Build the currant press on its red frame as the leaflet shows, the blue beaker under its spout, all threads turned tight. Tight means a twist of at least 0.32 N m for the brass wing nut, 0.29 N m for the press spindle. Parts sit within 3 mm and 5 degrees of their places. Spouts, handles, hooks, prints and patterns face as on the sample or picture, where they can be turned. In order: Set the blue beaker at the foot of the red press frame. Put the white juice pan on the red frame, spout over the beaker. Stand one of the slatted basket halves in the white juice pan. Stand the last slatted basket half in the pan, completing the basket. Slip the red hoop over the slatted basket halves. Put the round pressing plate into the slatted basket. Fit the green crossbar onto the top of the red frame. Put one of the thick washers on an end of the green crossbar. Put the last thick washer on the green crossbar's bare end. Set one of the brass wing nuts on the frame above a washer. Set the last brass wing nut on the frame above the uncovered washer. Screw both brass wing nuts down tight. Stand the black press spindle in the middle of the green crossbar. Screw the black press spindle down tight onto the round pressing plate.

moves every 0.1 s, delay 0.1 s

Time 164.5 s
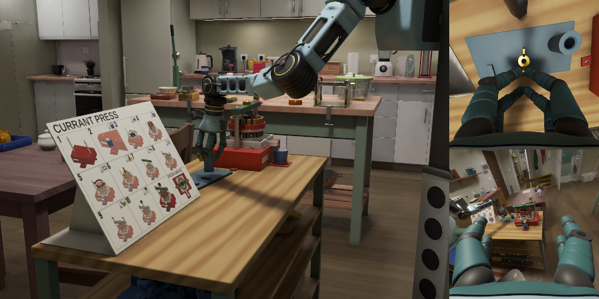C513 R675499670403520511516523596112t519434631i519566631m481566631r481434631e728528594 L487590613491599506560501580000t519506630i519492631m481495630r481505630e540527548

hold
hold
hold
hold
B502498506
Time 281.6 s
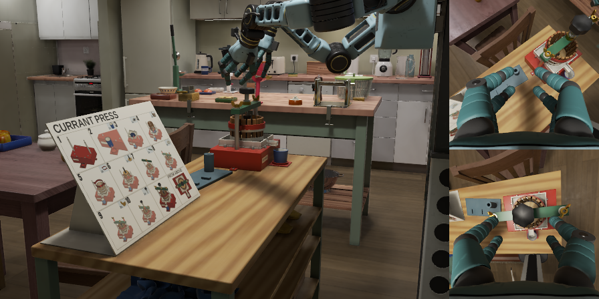C513 R526529680461592500538515591079t519452631i519547631m481548631r481453631e604521699 L505532624469579553587501549031t518524631i519477631m481477631r481523631e557490520

R554485497516473510500e557504545
R541492498510484502500
R524497499504493498500
hold
R503501498
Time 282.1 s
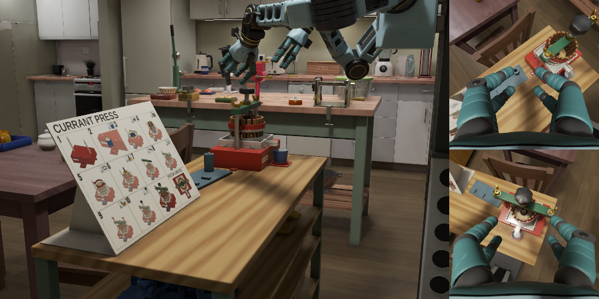C513 R548522680443582499499500600080t519452631i519548631m481548631r481452631e622525712 L505532623469579553587501549031t518524631i519477631m481477631r481523631e557490520

hold
hold
hold
hold
hold
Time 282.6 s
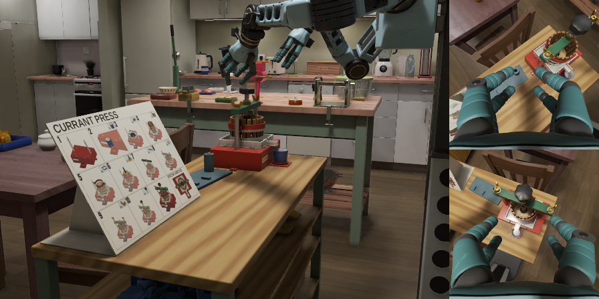C513 R549522681444583499498500600080t519452631i519548631m481548631r481452631e622525712 L505532624469579553587501549031t518524631i519477631m481477631r481523631e557490520

hold
hold
hold
hold
hold
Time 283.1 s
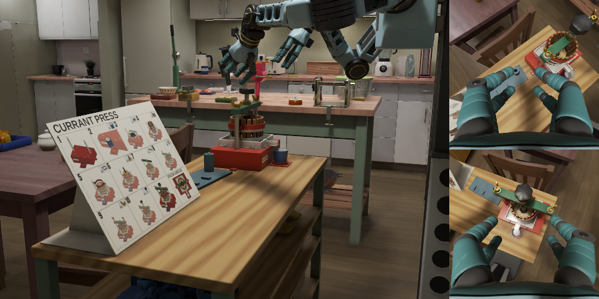C513 R549522681444583499498500600080t519452631i519548631m481548631r481452631e622525712 L505532624469579553587501549031t518524631i519477631m481477631r481523631e557490520

done
